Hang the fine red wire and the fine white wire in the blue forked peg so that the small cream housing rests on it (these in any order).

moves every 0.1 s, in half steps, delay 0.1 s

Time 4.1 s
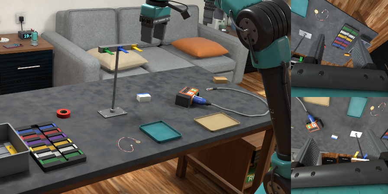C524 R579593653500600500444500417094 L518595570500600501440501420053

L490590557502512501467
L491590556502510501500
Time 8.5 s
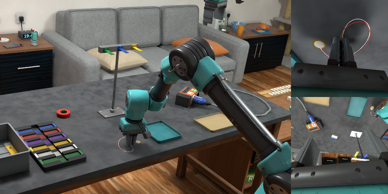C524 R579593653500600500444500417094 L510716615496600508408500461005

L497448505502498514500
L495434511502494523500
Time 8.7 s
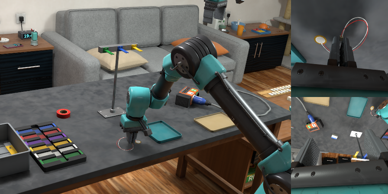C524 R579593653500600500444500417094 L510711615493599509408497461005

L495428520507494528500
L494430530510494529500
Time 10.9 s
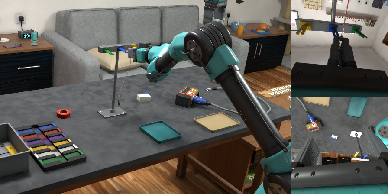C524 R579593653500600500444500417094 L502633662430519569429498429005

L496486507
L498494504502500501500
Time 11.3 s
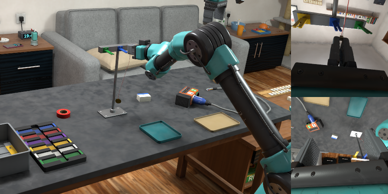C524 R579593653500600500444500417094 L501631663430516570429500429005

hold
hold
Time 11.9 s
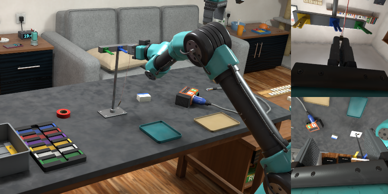C524 R579593653500600500444500417094 L501631663430516570429500429005

hold
hold
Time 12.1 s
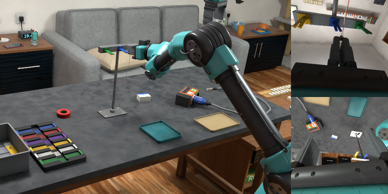C524 R579593653500600500444500417094 L501631663430516570429500429005

hold
hold
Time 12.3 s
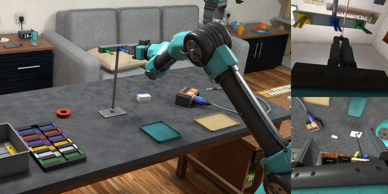C524 R579593653500600500444500417094 L501631663430516570429500429005

hold
hold
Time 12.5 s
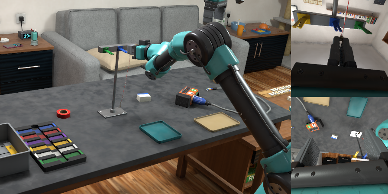C524 R579593653500600500444500417094 L501631663430516570429500429005

hold
hold
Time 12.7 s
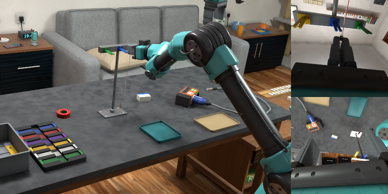C524 R579593653500600500444500417094 L501631663430516570429500429005

hold
hold
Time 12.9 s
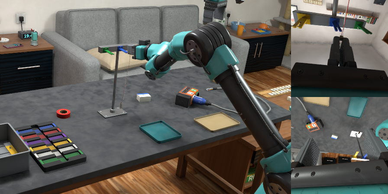C524 R579593653500600500444500417094 L501631663430516570429500429005

hold
hold
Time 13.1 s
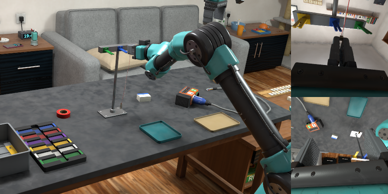C524 R579593653500600500444500417094 L501631663430516570429500429005

hold
hold
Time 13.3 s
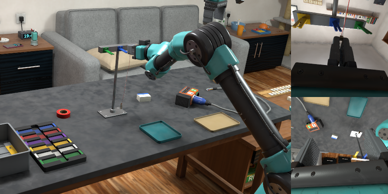C524 R579593653500600500444500417094 L501631663430516570429500429005

hold
hold
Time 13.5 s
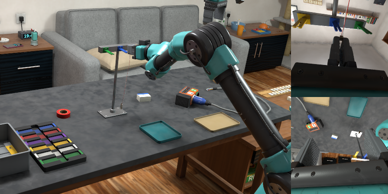C524 R579593653500600500444500417094 L501631663430516570429500429005

hold
hold
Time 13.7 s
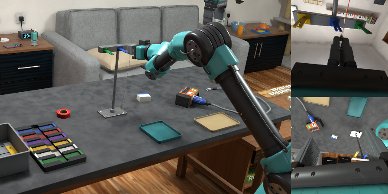C524 R579593653500600500444500417094 L501631663430516570429500429005

hold
hold
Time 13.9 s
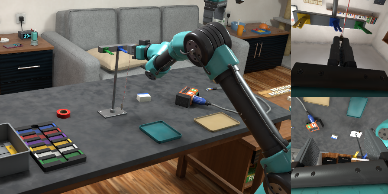C524 R579593653500600500444500417094 L501631663430516570429500429005

hold
hold
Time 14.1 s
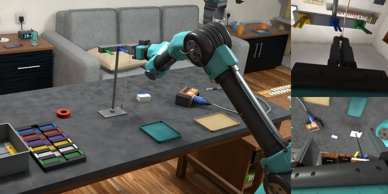C524 R579593653500600500444500417094 L501631663430516570429500429005

hold
hold
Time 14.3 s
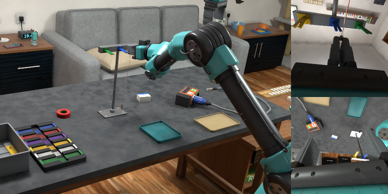C524 R579593653500600500444500417094 L501631663430516570429500429005

hold
hold
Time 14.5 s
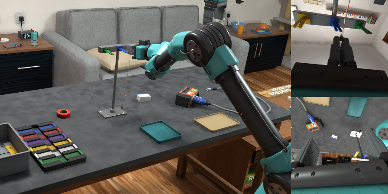C524 R579593653500600500444500417094 L501631663430516570429500429005

hold
hold
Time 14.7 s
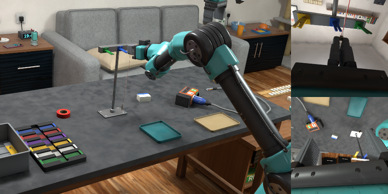C524 R579593653500600500444500417094 L501631663430516570429500429005

hold
hold
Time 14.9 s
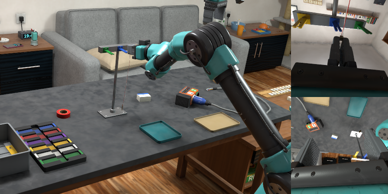C524 R579593653500600500444500417094 L501631663430516570429500429005

hold
hold
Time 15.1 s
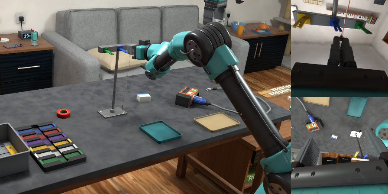C524 R579593653500600500444500417094 L501631663430516570429500429005

hold
hold
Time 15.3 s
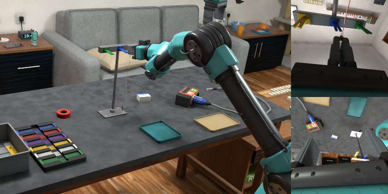C524 R579593653500600500444500417094 L501631663430516570429500429005

hold
hold
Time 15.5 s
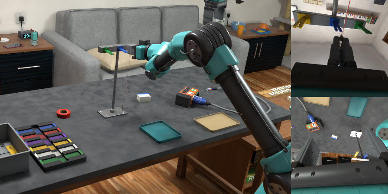C524 R579593653500600500444500417094 L501631663430516570429500429005

hold
hold
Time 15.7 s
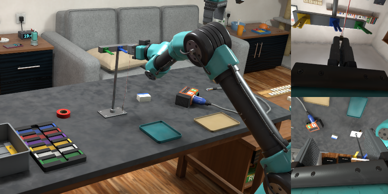C524 R579593653500600500444500417094 L501631663430516570429500429005

hold
hold
